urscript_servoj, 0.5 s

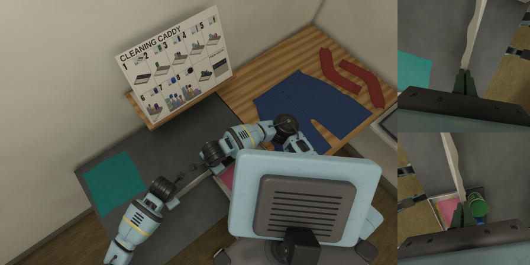R joints 107 21 -80 103 84 -99 -10, 458 -48 189, 0 -1 -100, 100 1 0, 3. L joints 110 42 -83 113 88 -95 -19, 456 173 192, 0 1 -100, -100 -1 0, 2. Torso joints 416. Base. Camera 270 163 1210, 32 -24 -92, -60 -80 0
servoj([1.8726, 0.3626, -1.4039, 1.7924, 1.4617, -1.7209, -0.1679]) # right
rq_move(248) # right
servoj([1.9224, 0.7261, -1.4514, 1.9721, 1.5283, -1.6589, -0.3241]) # left
rq_move(249) # left
set_torso([0.416])
set_base([0.000, 0.000, 0.0000])

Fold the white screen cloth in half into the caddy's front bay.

servoj([1.8724, 0.3587, -1.4052, 1.7835, 1.4609, -1.7212, -0.1726]) # right
rq_move(242) # right
servoj([1.9210, 0.7263, -1.4522, 1.9650, 1.5281, -1.6587, -0.3311]) # left
rq_move(254) # left
set_base([-0.083, -0.062, 0.0013])
